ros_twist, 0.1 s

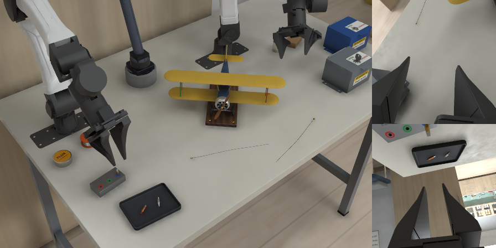R 354 -302 910, 73 6 -68, -4 100 4, 27. L 307 360 909, 58 -45 -68, -81 -41 -42, 75. Camera 1027 -638 1665, -58 47 -66, 63 78 0

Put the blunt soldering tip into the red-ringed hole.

right_twist: {linear: {x: 0.059, y: 0.020, z: -0.033}, angular: {x: -0.08, y: 0.12, z: -0.87}}
right_gripper: {position: 0.021}
left_twist: {linear: {x: 0.000, y: 0.000, z: 0.000}, angular: {x: 0.00, y: 0.00, z: 0.00}}
left_gripper: {position: 0.075}
